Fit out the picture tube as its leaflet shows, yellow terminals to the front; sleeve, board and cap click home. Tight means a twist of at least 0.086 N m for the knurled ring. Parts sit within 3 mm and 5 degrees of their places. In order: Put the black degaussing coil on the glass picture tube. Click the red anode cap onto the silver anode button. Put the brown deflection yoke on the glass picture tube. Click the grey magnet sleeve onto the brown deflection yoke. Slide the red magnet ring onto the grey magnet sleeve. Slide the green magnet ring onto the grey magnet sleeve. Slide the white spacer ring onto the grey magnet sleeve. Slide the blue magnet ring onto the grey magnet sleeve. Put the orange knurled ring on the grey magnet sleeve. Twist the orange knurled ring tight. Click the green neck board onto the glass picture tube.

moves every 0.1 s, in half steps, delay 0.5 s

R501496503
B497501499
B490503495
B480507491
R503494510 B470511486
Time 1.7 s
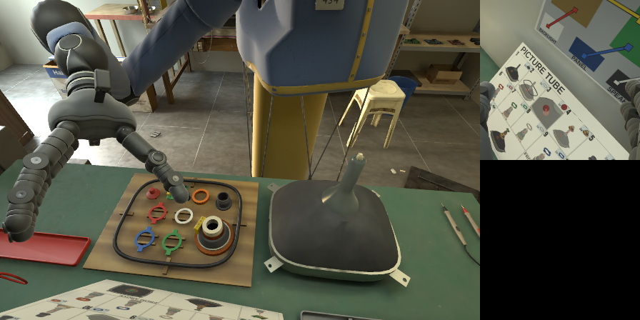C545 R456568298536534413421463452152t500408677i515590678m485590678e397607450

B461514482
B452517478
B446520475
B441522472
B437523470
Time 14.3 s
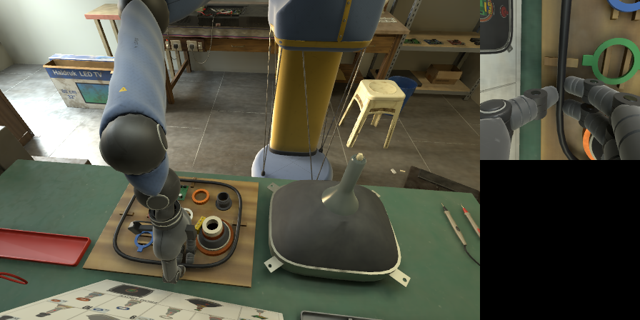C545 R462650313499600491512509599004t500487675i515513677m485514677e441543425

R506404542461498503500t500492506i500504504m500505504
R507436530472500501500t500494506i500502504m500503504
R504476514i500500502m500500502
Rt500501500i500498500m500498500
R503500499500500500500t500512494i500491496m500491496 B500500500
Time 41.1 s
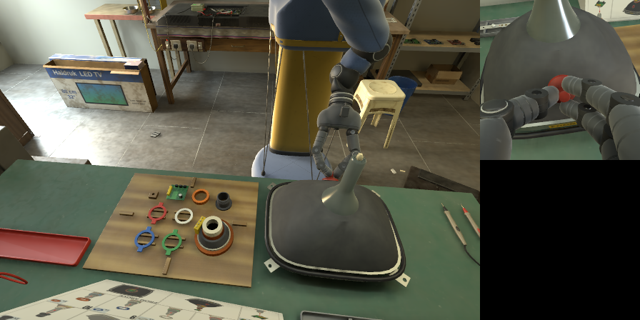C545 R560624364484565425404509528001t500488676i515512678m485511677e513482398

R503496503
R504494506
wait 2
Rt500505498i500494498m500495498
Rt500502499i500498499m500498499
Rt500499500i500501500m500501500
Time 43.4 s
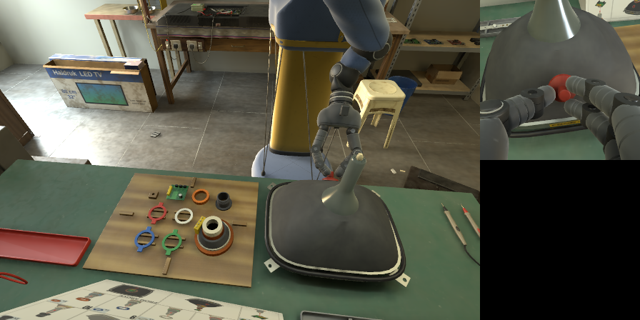C545 R560623364485565425404509528011t500483677i515516679m485517678e513481399

R443480480518490498500
R440486479520488498500t500499500
R440492479520486498500
R433496479518486498500e345506567
R416498473517482500500e351510575
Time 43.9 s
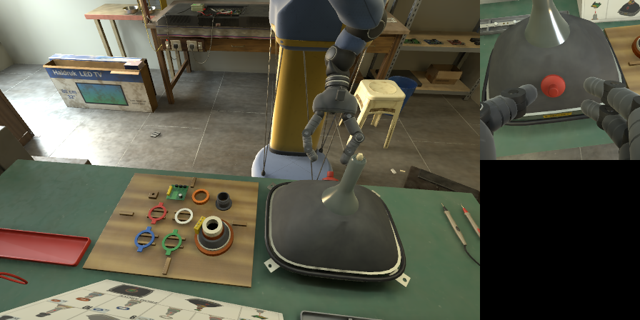C545 R556615369488569429404508525057t500460677i515539679m485539678e505471403

R403502468517480506500e361512577
R394510465516478510500e385514570
R394514465514478513500e391536564
R394514465517478512500e382572565
R395516466522478510500e382598565
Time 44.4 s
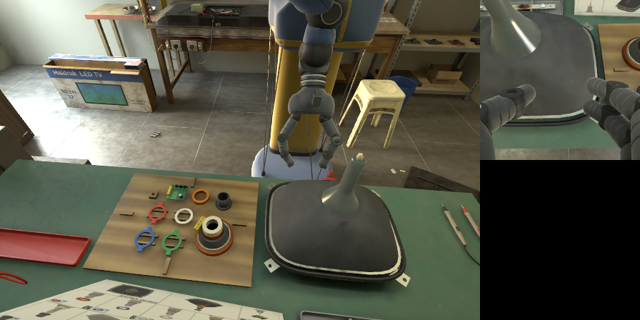C545 R539614363495580440401505516060t500458677i515541678m485541678e467468417

R395520466526478505500e401604559
R397522466529480502500e427592547
R401526468530482498500e459562526
R409528469529484495500
R426528474520490496500
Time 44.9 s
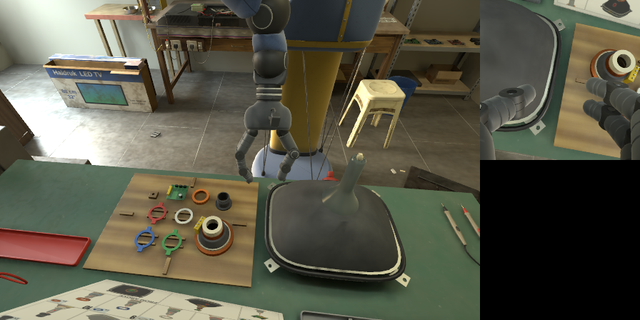C545 R511617354497588453400494496060t500458677i515541678m485541678e437475434

R446524484509496499500
R473512493502498501500
R492500499
hold
hold
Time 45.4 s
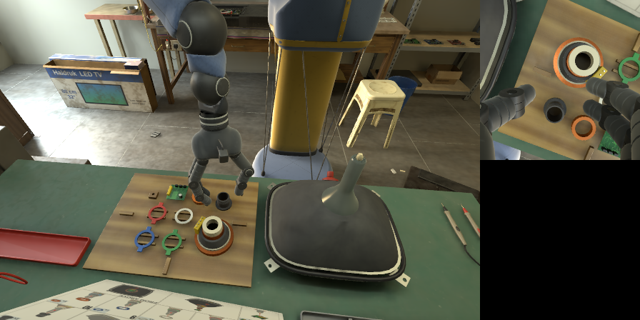C545 R484625346505597477402499478060t500458677i515541678m485541678e421493444

hold
hold
R502496501
R502496501
hold
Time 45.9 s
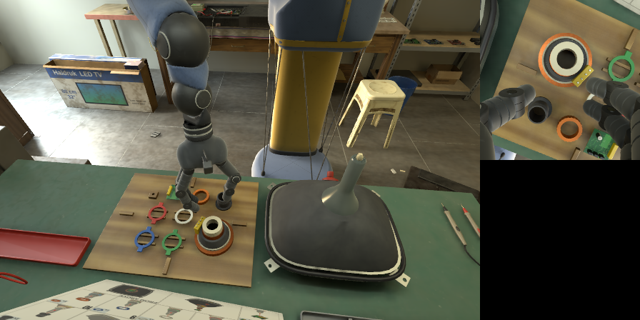C545 R479628345505598479403500477060t500458677i515541678m485541678e420495445

hold
R507500468
R510508440502502501500
R512528441
R509544463
R503542484
R503528499
R501512503
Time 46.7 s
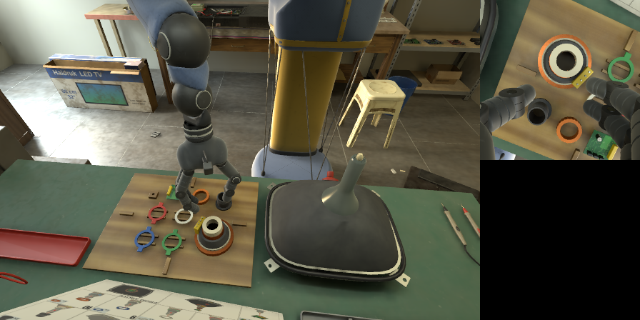C545 R479628342505598479403500477060t500458677i515541678m485541678e422495443

hold
hold
Rt500505500i500496500m500496500
Ri500495500m500495500
Rt500505500
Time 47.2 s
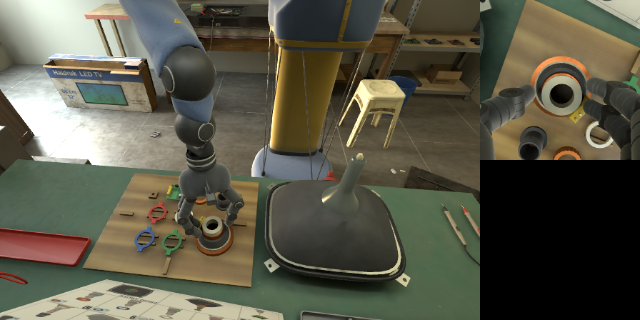C545 R480638333505598481403500478060t500458677i515541678m485541678e429501434

Rt500506500i500495500m500495500
Rt500506500i500495500m500495500
Rt500506500i500495500m500495500
Rt500502500i500495500m500495500
Rt500500499i500501500m500495500
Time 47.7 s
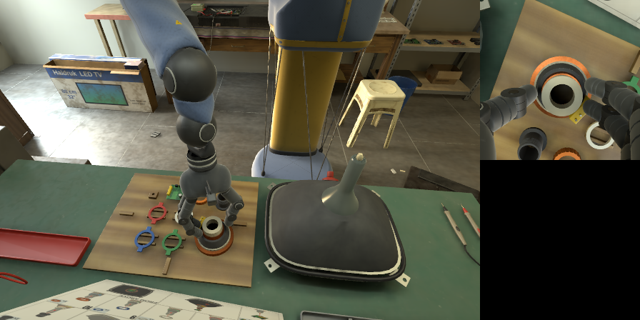C545 R481638333504598480403500478055t500462677i515538678m485540678e429502434

Ri500501500m500495500
Rm500495500
Rm500495500
Rm500495500
Rt500510497i500492498m500493498
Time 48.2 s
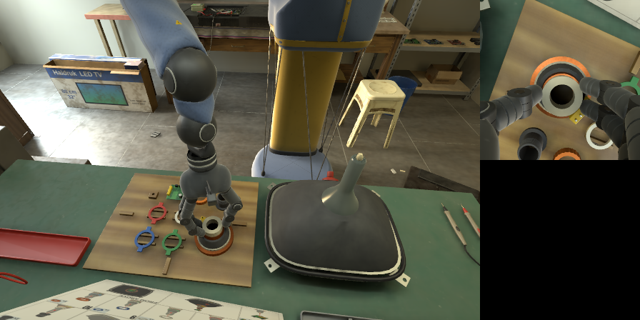C545 R481638333504598480403500478044t500468677i515532678m485535678e429502434

Rt500520494i500484496m500485496
Rt500528490i500478494m500478494
Rm500479494
Rt500527490i500479494m500478494
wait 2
R501488503
R503472503
R508442501500502500500e501472504
R516414501500506500500e505456504
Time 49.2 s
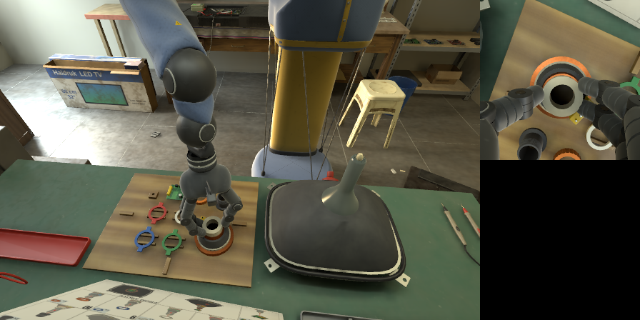C545 R481638333504598480403500477039t500470676i515531678m485531677e429502434

R531394502502514501500
R544392502504524499500
R556398503504532499500
R563404503504536499500
R566404504504540501500
R568404505504542501500e550454471
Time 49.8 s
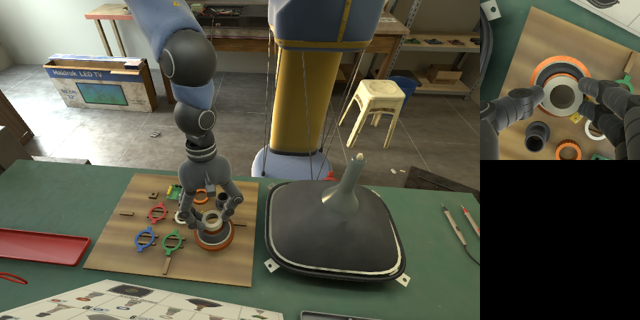C545 R482628333504598480402500479039t500470676i515531678m485532678e428496436

R569404503504544501500e555454468
R569406503504546501500e562452469
R571404503504546501500e573430472
R571406503499546502500e574428477
R575408505486546504500e562424492
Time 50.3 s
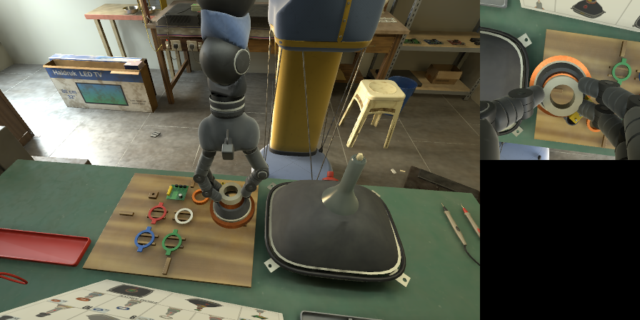C545 R495603334500598482400501508038t500470676i515531678m485532678e434484433

R581418509473546503500e554426502
R587428511470542500500e554442496
R598442511475538500500e574444488
R606460507486534497500e597446477
R611474505494530498500e604466468
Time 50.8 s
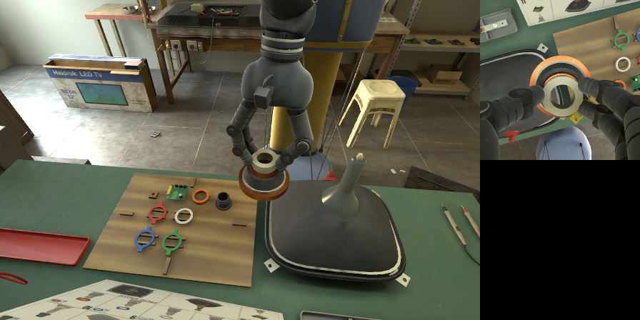C545 R512579334492599485412501547038t500470676i515531678m485532678e450467428

R608492506497524497500e595488463
R599512507501516498500e597484470
R568532505513506498500e582498471
R539548503524500498500e557530465
R515554499527500495500e530548464
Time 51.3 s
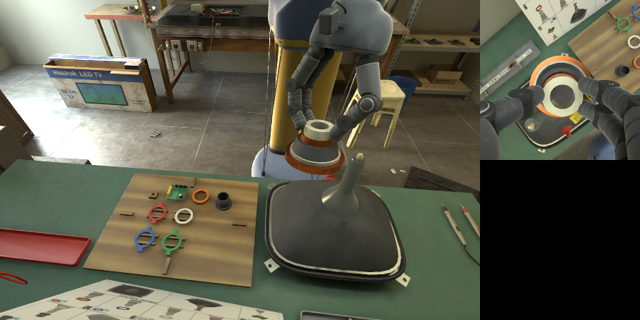C545 R536563335483593469435514575038t500470676i515531678m485532678e468449426

R505548498525500496500
R502526501
R503504503504500499500
hold
hold
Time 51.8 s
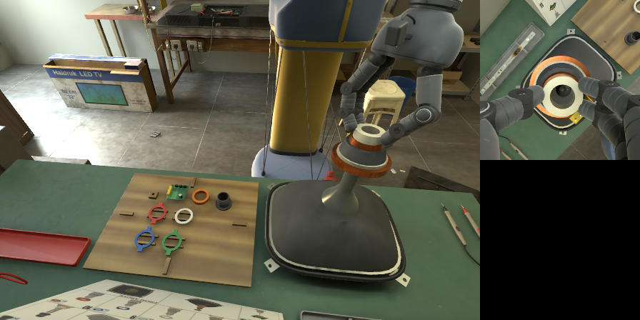C545 R556569336481596478445508583038t500470676i515531678m485532678e491448417

R503496503
hold
R502498501
R502498501
hold
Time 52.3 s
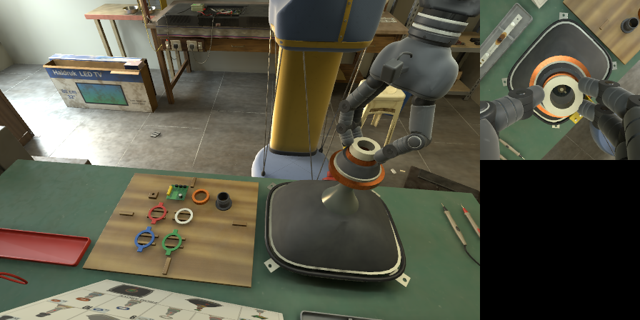C545 R557576336483598490446500584038t500470676i515531678m485532678e494453413

hold
hold
R500506500502500501500
R497518497504500501500
R498524499
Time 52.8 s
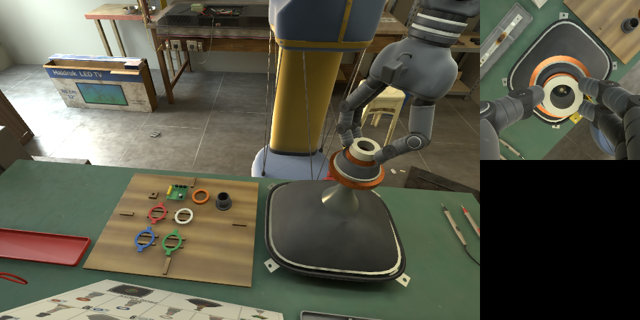C545 R557577336483598489446500584038t500470676i515531678m485532678e494454413

R500524500t500526490m500477492
R501524503
R503530503
R503546503
R503562503
R501564503
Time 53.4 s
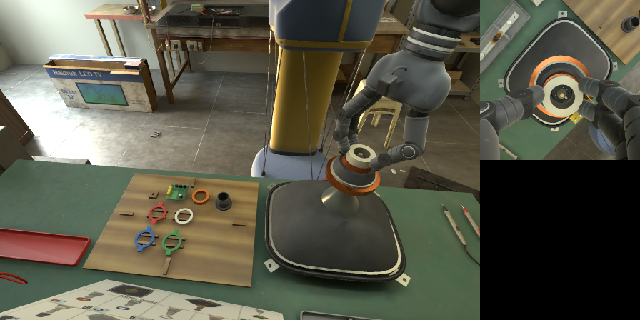C545 R556581335483598491446498584038t500470676i515531678m485531678e494456411

R503558503e507540481
R503538503e506528487
R503522503e505520491
R501506503
hold
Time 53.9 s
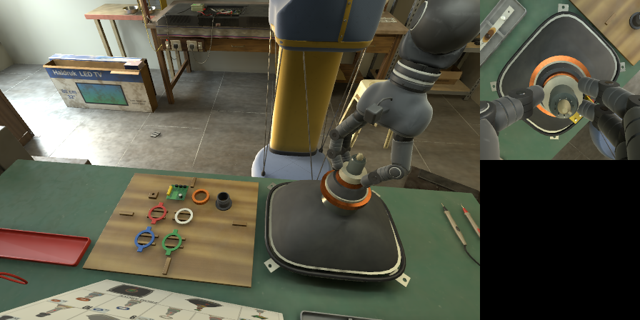C545 R556594335483598491446498584038t500470676i515531678m485531678e494464408

hold
R502496501
hold
hold
hold
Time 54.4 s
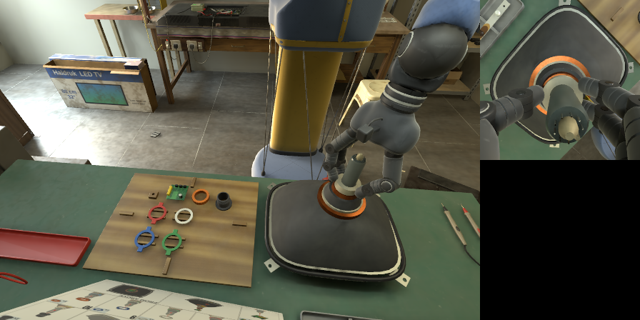C545 R556602335483598491446499584038t500470676i515531678m485531678e495469406

R503494503
hold
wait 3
R501498503t500513496i500489497m500488497
Rt500501500i500499500m500499500
Rt500499500i500501500m500501500
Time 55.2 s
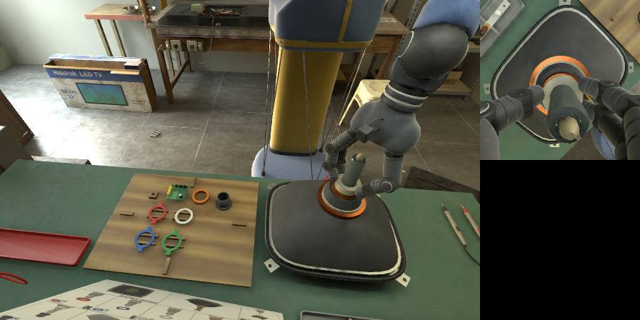C545 R556602335483598491446498584038t500470676i515531678m485531678e495469406

Rt500499500i500501500m500501500
hold
R501500503t500499500i500502500m500502500
Rt500494500i500505500m500505500
Rt500493500i500506500m500506500
Ri500503500m500507500
hold
Rm500504500
R501488503t500500501
R503468503
R487454494m500498501
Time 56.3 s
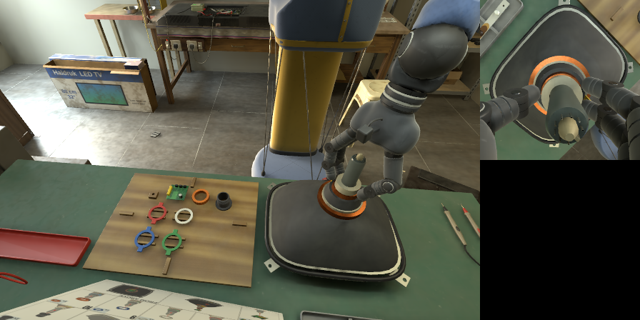C545 R556602335483598491446498584051t500463676i515537678m485536678e495469406

R463458479m500497500
R434470481496496499500t500506500i500495500m500492500
R411478499488490498500m500495500
R402492521480484495500t500506500i500495500m500495500e380482552
R410508541474478495500i500496500m500495500
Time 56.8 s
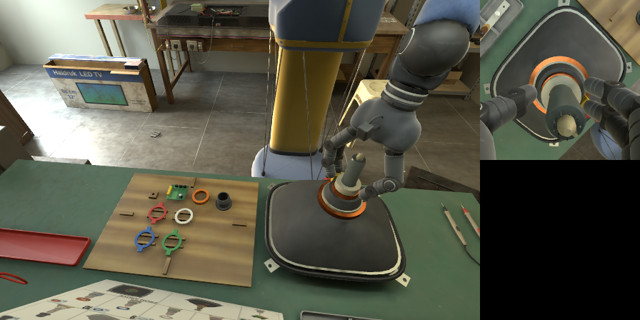C545 R556599335483598491446498584057t500460677i515538678m485541678e495467407

R422524547471474498500t500506498i500496499m500496499
R430536548472472501500t500501500i500498500m500497500
R434548545477470505500e386548547
R432558542480468508500e374592545
R431568542487468512500e375626543
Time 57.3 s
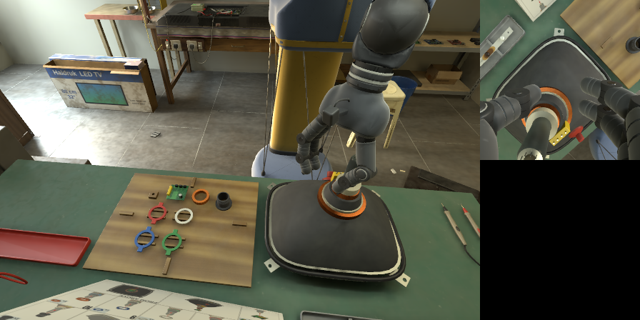C545 R538593333485597483440505580045t500466677i515533678m485535678e477462415

R427574540496468518500e400616539
R429576541502470520500e431582533
R433576540504470520500e437582535
R432578542504472518500e437580542
R428578543501476515500e436576550
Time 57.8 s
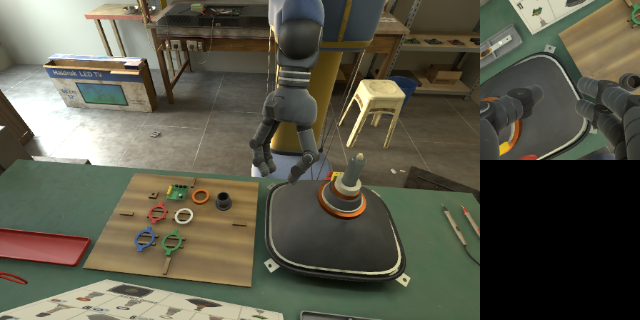C545 R518603344491590458421519559040t500468677i515530678m485530678e445470429

R434570538499482510500e436580556
R446558532498488506500e443574554
R467538520
R488514511
hold
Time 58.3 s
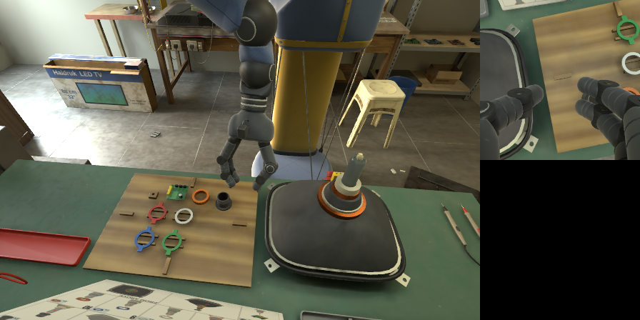C545 R499624355489589456406505534040t500468677i515530678m485530678e425494439

hold
hold
hold
hold
R502494501
